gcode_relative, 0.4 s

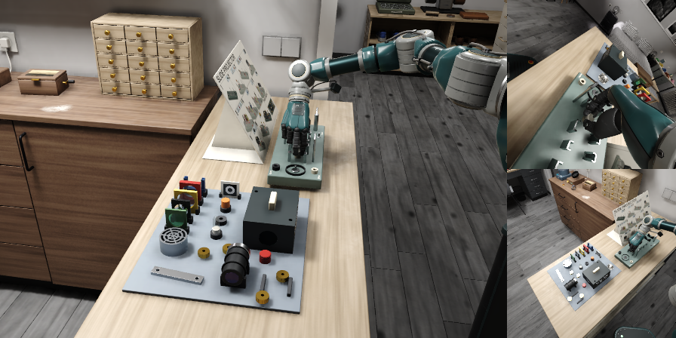R 110 -610 64, 2 0 -100, 71 70 2, 7, tips 15 35 124, 24 54 125, 6 59 124, -10 43 56, -22 42 51. Base. Camera 969 303 695, -53 -70 -49, -80 60 2

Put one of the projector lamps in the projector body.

G91 G1 X1.2 Y-0.8 Z8.7 A0.0 B0.0 C0.0 S0.0
M100 (thumb) 1.0 2.4 -1.2
M100 (index) 0.3 -1.1 -0.5
M100 (middle) 0.5 1.4 1.3
